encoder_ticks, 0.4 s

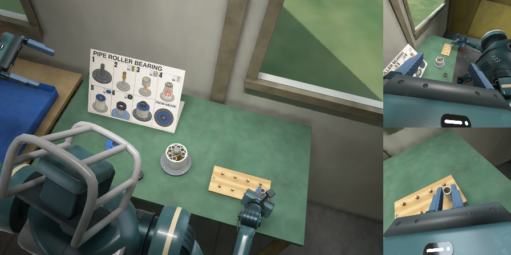R joints -28 33 27 119 -153 46 17, 409 -486 86, 80 -23 -56, -28 -96 -1, 20. L joints 81 67 -26 95 -41 92 -31, 370 264 563, 15 -91 -40, -99 -13 -8, 110. Torso joints 473. Base. Camera -162 -266 1262, 55 9 -83, 26 -96 7
1735,2421,2351,3398,305,2573,2237,20,2974,2806,1754,3129,1583,3092,1691,110,473,0,0,2048

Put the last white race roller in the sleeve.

1731,2463,2360,3471,354,2631,2238,14,2971,2807,1754,3131,1583,3091,1690,110,474,0,0,2048
